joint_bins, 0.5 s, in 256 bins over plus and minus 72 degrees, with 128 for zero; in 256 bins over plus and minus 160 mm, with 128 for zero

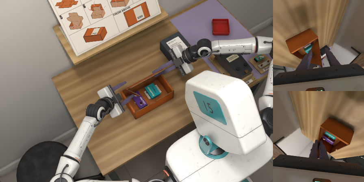R joints 103 53 -106 109 -69 31 -60, 524 -60 139, 33 72 -61, -87 -3 -50, 8. L joints 102 60 -105 112 -71 33 -59, 519 101 140, 38 -69 -61, 86 3 50, 58. Torso joints 296. Base. Camera -84 313 1341, 43 -18 -89, -51 -86 -7

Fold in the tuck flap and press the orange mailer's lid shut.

128 128 128 128 128 128 128 14 139 130 133 120 136 153 128 116 128 128 128 128
